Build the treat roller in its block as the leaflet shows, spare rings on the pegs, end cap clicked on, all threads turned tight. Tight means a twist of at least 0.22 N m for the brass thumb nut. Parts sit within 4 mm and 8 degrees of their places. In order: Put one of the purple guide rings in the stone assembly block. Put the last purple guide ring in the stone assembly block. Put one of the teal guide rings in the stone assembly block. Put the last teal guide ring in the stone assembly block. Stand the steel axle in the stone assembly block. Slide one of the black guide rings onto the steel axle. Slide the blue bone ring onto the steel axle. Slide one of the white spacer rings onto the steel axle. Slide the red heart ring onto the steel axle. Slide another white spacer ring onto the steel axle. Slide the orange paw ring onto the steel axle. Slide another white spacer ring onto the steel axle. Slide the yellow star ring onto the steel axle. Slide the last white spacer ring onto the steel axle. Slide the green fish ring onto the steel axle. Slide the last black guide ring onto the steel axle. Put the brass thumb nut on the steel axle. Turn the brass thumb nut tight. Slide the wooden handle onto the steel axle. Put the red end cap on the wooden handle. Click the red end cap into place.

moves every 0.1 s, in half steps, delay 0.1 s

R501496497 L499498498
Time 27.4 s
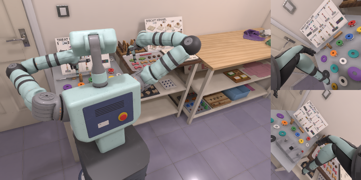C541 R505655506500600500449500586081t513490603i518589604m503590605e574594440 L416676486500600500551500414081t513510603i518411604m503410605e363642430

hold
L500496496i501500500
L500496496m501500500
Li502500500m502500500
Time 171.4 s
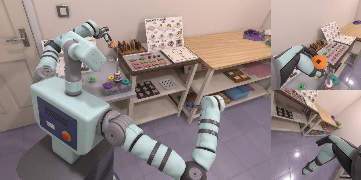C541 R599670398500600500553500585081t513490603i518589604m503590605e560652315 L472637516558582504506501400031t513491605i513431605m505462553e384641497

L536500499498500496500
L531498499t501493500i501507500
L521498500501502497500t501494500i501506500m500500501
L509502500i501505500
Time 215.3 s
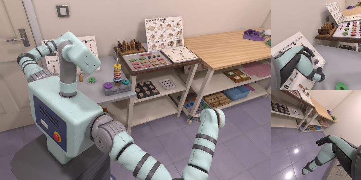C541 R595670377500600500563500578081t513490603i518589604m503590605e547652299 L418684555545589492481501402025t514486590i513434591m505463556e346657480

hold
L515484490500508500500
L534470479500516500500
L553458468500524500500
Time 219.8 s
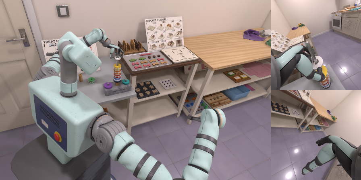C541 R595670377500600500563500578081t513490603i518589604m503590605e547652299 L482666516521588458411500455025t514486590i513434591m505463556e391660500

L497526499
L497530499
L497536499
L497532499e503528494
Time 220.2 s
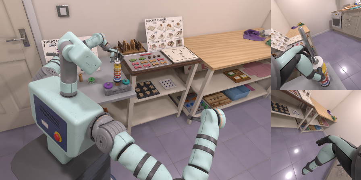C541 R595671377500600500563500578081t513490603i518589604m503590605e547652299 L482674516521588458410500455025t514486590i513434591m505463556e389664499

L497526499
L497514499
hold
hold
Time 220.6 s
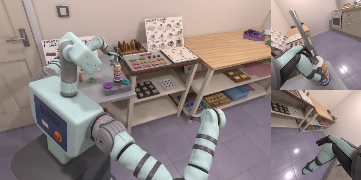C541 R595671377500600500563500578081t513490603i518589604m503590605e547652299 L482679516521588458410500455025t514486590i513434591m505463556e389669497

hold
hold
L499496498
hold
L497496499
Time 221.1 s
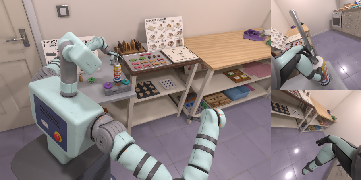C541 R595671377500600500563500578081t513490603i518589604m503590605e547652299 L482679516521588458411500455025t514486590i513434591m505463556e389669497

hold
L497496499
hold
Lt500498501i500502502
Lt500502506i499497508m500500501
Lt499509512i499487513m500500503
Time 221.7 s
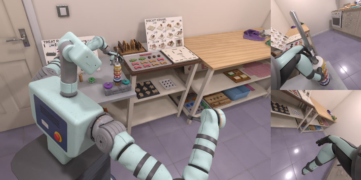C541 R595671377500600500563500578081t513490603i518589604m503590605e547652299 L482678516521588458410500455026t514487591i513434592m505463557e389669497

Lt499518512i498475508m500500505
Lt498521507i500480505m500500505
Lt500516502
hold
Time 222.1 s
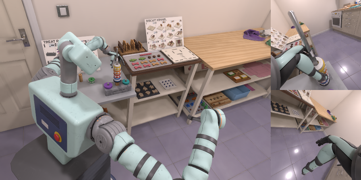C541 R595671377500600500563500578081t513490603i518589604m503590605e547652299 L482679516521588458410500455055t512505604i512411603m505463561e389669497

hold
Lt500501500
L497496499t500499500i500503501
L492490511t500494501i500511502
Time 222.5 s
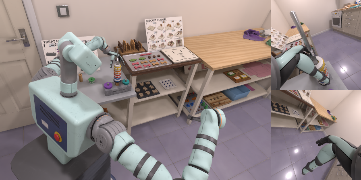C541 R595670377500600500563500578081t513490603i518589604m503590605e547652299 L482678516521588458411500455061t513511603i513411603m505463562e389669497

L485482527t500489501
L475484541t500493502i500510502
L469494551t500502500i500501500
L459512554500502500500t499500500i500501500
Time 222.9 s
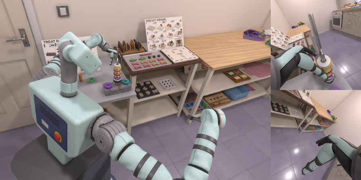C541 R595671377500600500563500578081t513490603i518589604m503590605e547652299 L478676523521588458410500455047t513502605i513422606m505463562e389666498

L451532552t500499499
L441548551503504501500
L433556553t500497500
L428560548503504501500t500492501i500508500m500500499
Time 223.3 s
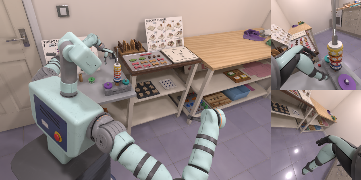C541 R595671377500600500563500578081t513490603i518589604m503590605e547652299 L467685534520588458409500458046t513502604i513422606m505463562e386668497

L424562540504506503500t500499500i500499500m500500501
L419564526504506503500t500499500m500500501
L415562512504504500500i500496500m500500501
L415562499503504501500
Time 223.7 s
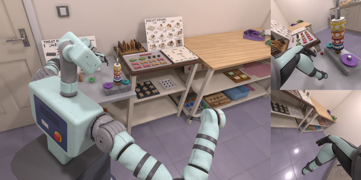C541 R595671378500600500563500578081t513490603i518589604m503590605e547652299 L450699542518589459408501461043t513499605i513423606m505463563e380672494

L413560491503504501500
L420564487503504501500
L431570486501504502500
L453566489501504502500
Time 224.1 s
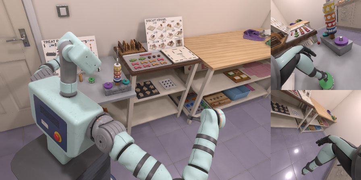C541 R595670377500600500563500578081t513490603i518589604m503590605e547652299 L432714540517590460407502464044t513499605i513422606m505463563e368678488

L478556494
L492534498
L499510498
hold
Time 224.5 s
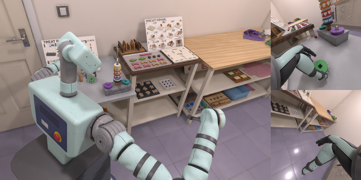C541 R595670378500600500563500578081t513490603i518589604m503590605e547652299 L427724539516590460406501465044t513499605i513422606m505463563e367683484

L499496498
hold
L500510500
L500526500
L500532500
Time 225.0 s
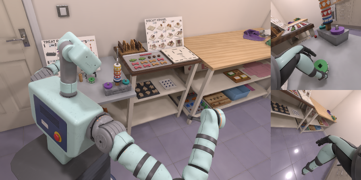C541 R595670377500600500563500578081t513490603i518589604m503590605e547652299 L427725539516590460406501465044t513499605i513422606m505463563e367684484

L497532499501498502500
L497520499
hold
hold
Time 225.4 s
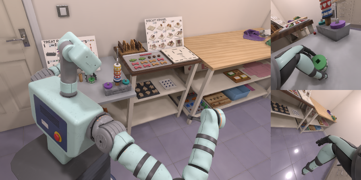C541 R595670378500600500563500578081t513490603i518589604m503590605e547652299 L427732539515591461407500464044t513499605i513422606m505463563e369686484

hold
L499498498t500495500i500505500
Lt500496500i500502500m500500499
Li500503500
Lt500500499
Lt500497500i500503500
Li500503500
Lt500495500i500503500
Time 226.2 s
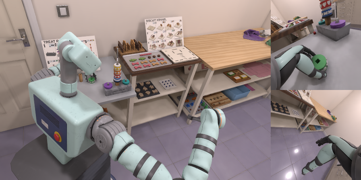C541 R595670378500600500563500578081t513490603i518589604m503590605e547652299 L427732539515591461407500464038t513495604i513426606m505463562e369686484

Li500503500
Lt500501500i500499500
Lt500498500i500504500
Lt500493500i500508500m500500498
Lt501489499i501511499m500500497
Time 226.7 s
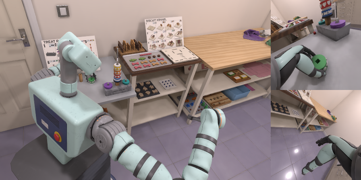C541 R595670378500600500563500578081t513490603i518589604m503590605e547652299 L427732539515591461407500464034t513492605i513428606m505463562e369686484

hold
L499496498t500488499i501511499m500500497
L499488498m500500497
L499478498
L499462498t501489499m500500497
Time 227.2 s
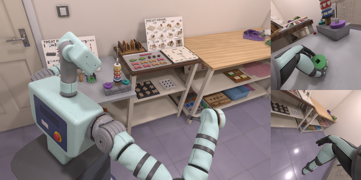C541 R595670378500600500563500578081t513490603i518589604m503590605e547652299 L427732539515591461407500464031t513490604i513431605m505463558e369686484

L499448498
L507436496499502498500
L518430495499504498500m500500498
L530422493500504500500
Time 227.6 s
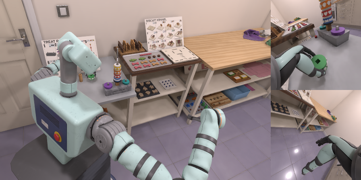C541 R595670378500600500563500578081t513490603i518589604m503590605e547652299 L428722539515591461406501465031t513490605i513431605m505463555e366682485

L538414491500506500500
L543408488500508500500m500499499
L545406487500506500500
L545404487499506498500e530466525
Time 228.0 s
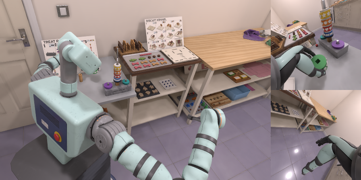C541 R595670378500600500563500578081t513490603i518589604m503590605e547652299 L436704537513591460405500469031t513490605i513431605m505463554e368674489

L545406487499508498500
L545406487500508500500
L545406487500506500500
L545406487499506498500
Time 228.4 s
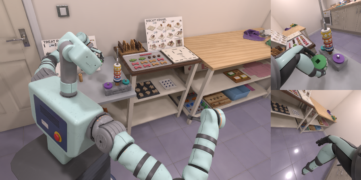C541 R595670378500600500563500578081t513490603i518589604m503590605e547652299 L446683535511591460403500474031t513490605i513431605m505462553e374665495

L545406487499508498500
L546406488502508499500
L546406488502506499500
L547408486499506498500
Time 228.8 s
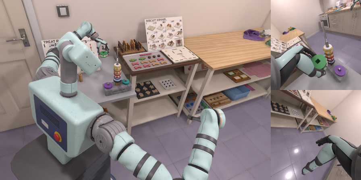C541 R595670378500600500563500578081t513490603i518589604m503590605e547652299 L457663533509591459402500480031t513490605i513431605m505462553e384654500

L553412485499506498500
L561422482500506500500
L567432481500508500500
L561450482502506499500
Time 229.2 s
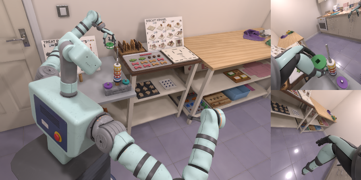C541 R595670377500600500563500578081t513490603i518589604m503590605e547652299 L469645530507591458401500485031t513490605i513431605m505462553e399642502

L549466485502504499500
L526480490
hold
hold
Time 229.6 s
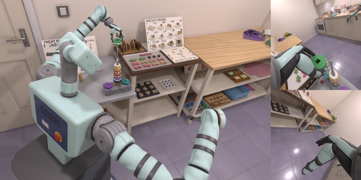C541 R596671377500600500563500578081t513490603i518589604m503590605e547652299 L481637527505591458401500488031t513490605i513431605m505462553e411635500

L496498500
hold
L498498488
L499500473499500498500
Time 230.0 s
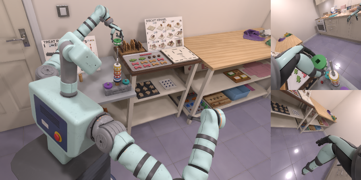C541 R595670377500600500563500578081t513490603i518589604m503590605e547652299 L480637527505591458401501488031t513490605i513431605m505462553e411635500

L500502466
L499500462497500499500
L498500467
L497500479
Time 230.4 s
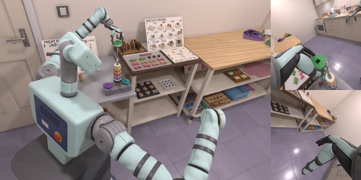C541 R595670377500600500563500578081t513490603i518589604m503590605e547652299 L481638520506590458401501488031t513490605i513431605m505462553e406639501

L499504489
L498512496
L497520499
L497524499
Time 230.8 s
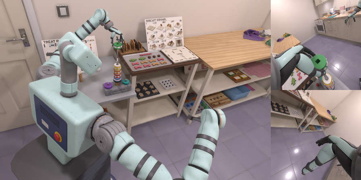C541 R595671377500600500563500578081t513490603i518589604m503590605e547652299 L482639517506590457401501488031t513490605i513431605m505462553e405641501

L497534499
L497548499
L497558499
L497566499e494550497
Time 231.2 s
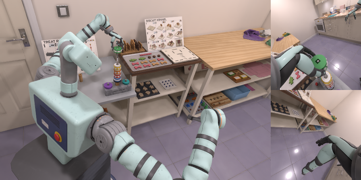C541 R595671377500600500563500578081t513490603i518589604m503590605e547652299 L482648517506590457401501488031t513490605i513431605m505462553e403646502

L496560497e495548496
L496548497
L497536499
L497526499
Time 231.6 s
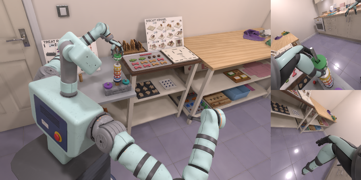C541 R595671377500600500563500578081t513490603i518589604m503590605e547652299 L482661517506590457401501488031t513490605i513431605m505462553e400656501

L497524499
L497528499
L497528499t502490499i500510499
L497524499
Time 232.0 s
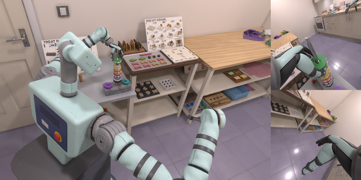C541 R595671377500600500563500578081t513490603i518589604m503590605e547652299 L482668517506590457401501488031t513490605i513431605m505462553e399660500

L497514499
L497504499t501491499i501509499
Lt500492499i501508499
hold
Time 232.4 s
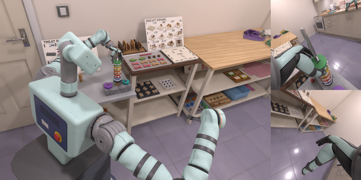C541 R595671377500600500563500578081t513490603i518589604m503590605e547652299 L482672517506590457401501488032t514490604i512431605m505462553e399662500

Lt500493500i501507500
Lt500494500i501505500
Lt499501501i500498501m500500502
Lt499507501i500488500m500501505
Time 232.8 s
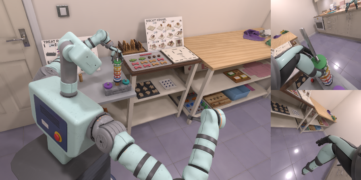C541 R595671377500600500563500578081t513490603i518589604m503590605e547652299 L482672517506590457401501488032t514491605i513430605m505462553e399662500

Lt499516500i500485500m500501507
Lt500515499i501484498m500501507
Lt500513498m500500505
hold
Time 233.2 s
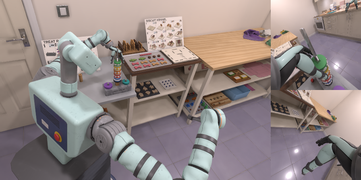C541 R595671377500600500563500578081t513490603i518589604m503590605e547652299 L482672517506590457401501488052t513504605i513415605m505464560e399662500

hold
hold
L495488516t500499500i499504501
L494480535t500494501i499509499
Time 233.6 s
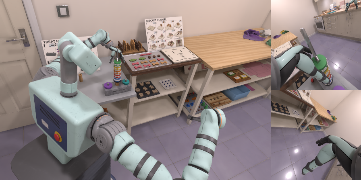C541 R595671377500600500563500578081t513490603i518589604m503590605e547652299 L482672517506590457401501488060t513510603i513411604m505463562e399662500

L488484550t500492499
L478492555t500492498i500507496
L453506548t500494497i500502498
L432518537500502500500t500492502i501508500m500500499
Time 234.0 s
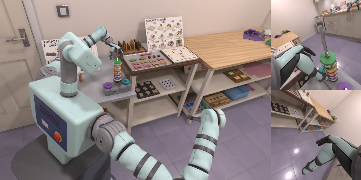C541 R595671377500600500563500578081t513490603i518589604m503590605e547652299 L479670528506590457401501488047t513502603i513421603m505463562e402658500

L414526534t500501500i500500499m500500501
L404532530500502500500t498500498m500500501
L401536520m500500501
L402538508500504500500t499500497
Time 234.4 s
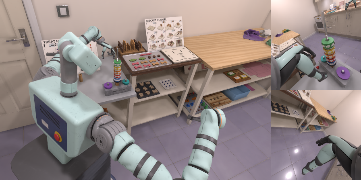C541 R595670377500600500563500578081t513490603i518589604m503590605e547652299 L462676535506590457401501489043t513499603i513424601m505463563e392660500

L406540490t501501499
L410542474498504501500
L415544458
L422544445498502501500e415530458
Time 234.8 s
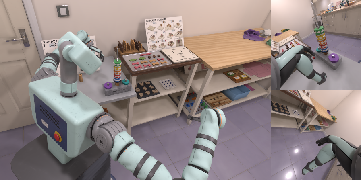C541 R595670378500600500563500578081t513490603i518589604m503590605e547652299 L441685533505590457400502492044t512499600i513422601m505463563e375665495

L425542438498504501500
L428542435
L429544432497504499500
L429544432
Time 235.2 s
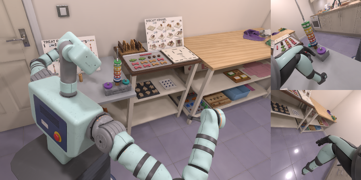C541 R595670377500600500563500578081t513490603i518589604m503590605e547652299 L425695520504590456400501493044t513500600i513422601m505463563e355670484

L429544434e438520436
L429544432498504501500e445524432
L429542432
L429542434
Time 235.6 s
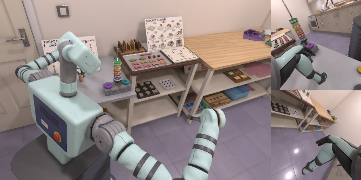C541 R595670377500600500563500578081t513490603i518589604m503590605e547652299 L409705506503590456400502496044t513500600i513422601m505463563e341674469

L431544433498504501500
L431546433
L437552439497502499500e476526427
L448560451497502499500e489532438
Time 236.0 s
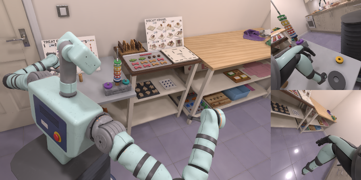C541 R595670377500600500563500578081t513490603i518589604m503590605e547652299 L394715491502590456400501498044t513500600i513422601m505463563e331677451

L468558470498502501500e501530461
L486548487
L495526496
L499506498
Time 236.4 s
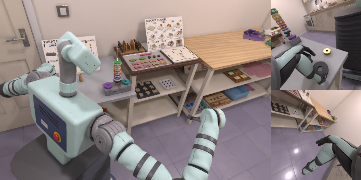C541 R595670377500600500563500578081t513490603i518589604m503590605e547652300 L387728484502589455400502499044t513500600i513422601m505463563e330684441

hold
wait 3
L500498500
hold
hold
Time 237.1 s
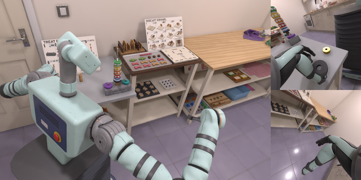C541 R595670378500600500563500578081t513490603i518589604m503590605e547652300 L387729484502589455400501499044t513500600i513422601m505463563e331684441

hold
L498514501
L496528505
L496530505
L498526501
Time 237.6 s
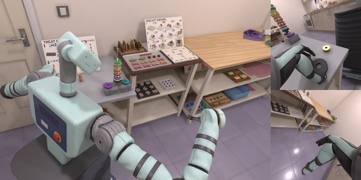C541 R595670377500600500563500578081t513490603i518589604m503590605e547652300 L387732484502589454400501499044t513500600i513422601m505463563e332686441

L499514498
Lt499499500
L498504496500500500500
Lt498499500
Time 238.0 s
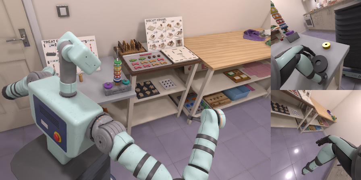C541 R595671377500600500563500578081t513490603i518589604m503590605e547652300 L387735485501589455400501499045t514500600i513422601m505463563e333688442

Lt498497498i500503497
L498504496t499494494i500505494
L497506495i500505494
L498506496t499495494i500504494
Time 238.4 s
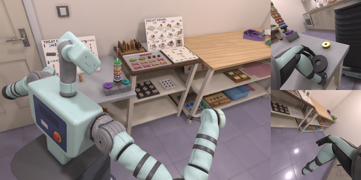C541 R595671377500600500563500578081t513490603i518589604m503590605e547652300 L386736485501589454400500499041t514498598i513425598m505463563e333688442

L500502496t499498499i500501500
L501500497t499493502i501509501m500500498
Lt500485502i502517500m500500497
L497498499t500478500i502522496
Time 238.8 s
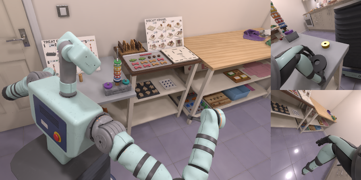C541 R595670377500600500563500578081t513490603i518589604m503590605e547652300 L387737484501589455400501499037t514495594i513427595m505463563e333688441

L496498497t500478498i502520495m500500497
L498496496t500478496i502520494m500500497
L499494498t500483497i502515496
L497484499m500500497
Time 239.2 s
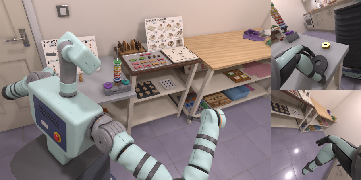C541 R595671377500600500563500578081t513490603i518589604m503590605e547652300 L387735484501589455400501499033t515492596i513431595m505463559e333688441

L498468501t499483497i502516495
L504450503e489478508
L512436505t500482497i502518495m500500498e490474515
L527432517500498500500t501481496m500500498
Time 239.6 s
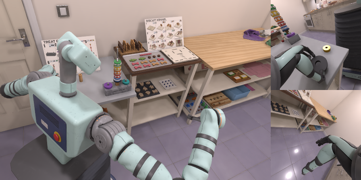C541 R595670378500600500563500578081t513490603i518589604m503590605e547652300 L387729484501589455400501499033t514492596i513431595m505463556e331684442

L543432529500496500500
L554428536499494498500
L561422540499494498500t501480496i503519494m500499498
L561422540500494500500
